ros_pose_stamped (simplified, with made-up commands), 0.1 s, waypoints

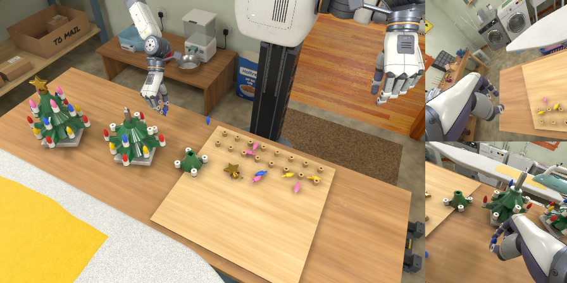R 457 -247 71, 2 34 -94, 100 -5 0, 1, tips 15 35 124, 17 59 125, 7 44 67, -10 40 60, -21 40 54. L 460 379 383, 0 0 -100, -92 -39 0, 11, tips 15 -29 124, 15 -66 125, 6 -44 74, -10 -40 66, -21 -39 60. Base. Camera 1127 301 843, -59 -31 -74, -46 89 0
right_pose: {position: {x: 0.4568, y: -0.2469, z: 0.0709}, orientation: {x: -0.714, y: -0.679, z: -0.125, w: 0.120}}
right_gripper: {position: 0.0012}
right_thumb: {thumb_x: 0.0150, thumb_y: 0.0350, thumb_z: 0.1237}
right_index: {index_x: 0.0173, index_y: 0.0587, index_z: 0.1253}
right_middle: {middle_x: 0.0066, middle_y: 0.0437, middle_z: 0.0670}
right_ring: {ring_x: -0.0098, ring_y: 0.0403, ring_z: 0.0595}
right_little: {little_x: -0.0212, little_y: 0.0401, little_z: 0.0538}
left_pose: {position: {x: 0.4598, y: 0.3795, z: 0.3834}, orientation: {x: -0.833, y: 0.553, z: -0.001, w: 0.001}}
left_gripper: {position: 0.0112}
left_thumb: {thumb_x: 0.0152, thumb_y: -0.0286, thumb_z: 0.1244}
left_index: {index_x: 0.0152, index_y: -0.0656, index_z: 0.1252}
left_middle: {middle_x: 0.0063, middle_y: -0.0441, middle_z: 0.0741}
left_ring: {ring_x: -0.0096, ring_y: -0.0404, ring_z: 0.0658}
left_little: {little_x: -0.0209, little_y: -0.0394, little_z: 0.0598}
base: {forward: 0.0000, left: 0.0000, turn_left: 0.000}

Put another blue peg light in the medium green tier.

right_pose: {position: {x: 0.5154, y: -0.2728, z: 0.1509}, orientation: {x: -0.776, y: -0.606, z: -0.137, w: 0.107}}
right_gripper: {position: 0.0000}
right_thumb: {thumb_x: 0.0169, thumb_y: 0.0407, thumb_z: 0.1227}
right_index: {index_x: 0.0170, index_y: 0.0537, index_z: 0.1230}
right_middle: {middle_x: 0.0067, middle_y: 0.0448, middle_z: 0.0632}
right_ring: {ring_x: -0.0098, ring_y: 0.0413, ring_z: 0.0565}
right_little: {little_x: -0.0212, little_y: 0.0411, little_z: 0.0518}
left_pose: {position: {x: 0.4596, y: 0.3789, z: 0.3831}, orientation: {x: -0.833, y: 0.553, z: 0.000, w: 0.001}}
left_gripper: {position: 0.0122}
left_thumb: {thumb_x: 0.0149, thumb_y: -0.0283, thumb_z: 0.1244}
left_index: {index_x: 0.0145, index_y: -0.0665, index_z: 0.1257}
left_middle: {middle_x: 0.0062, middle_y: -0.0439, middle_z: 0.0736}
left_ring: {ring_x: -0.0097, ring_y: -0.0404, ring_z: 0.0641}
left_little: {little_x: -0.0214, little_y: -0.0395, little_z: 0.0585}
base: {forward: 0.0000, left: 0.0001, turn_left: 0.000}
